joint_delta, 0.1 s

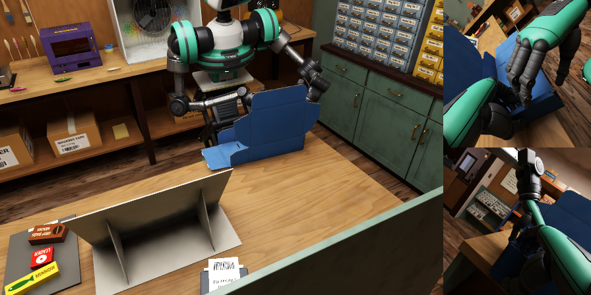R joints 11 14 -55 118 -38 -47 49, 435 100 853, 58 27 -77, 71 30 64, 67, tips 15 8 125, 21 94 124, 4 86 125, -13 86 122, -26 84 110. L joints 47 34 -36 92 78 -83 -53, 505 114 848, 2 -1 -100, -6 100 -1, 16, tips 12 -30 125, 21 -60 125, 4 -62 125, -12 -62 122, -27 -60 109. Torso joints 230. Base. Camera 1472 -518 1584, -77 25 -58, 35 94 -6

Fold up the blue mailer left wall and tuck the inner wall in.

R524489499498559449454482t500497500i500464498m500502500r500502500l499505498 L499499498494500499497485t504491498i499503499m500502499r500501500l500500500 T499 B500500500
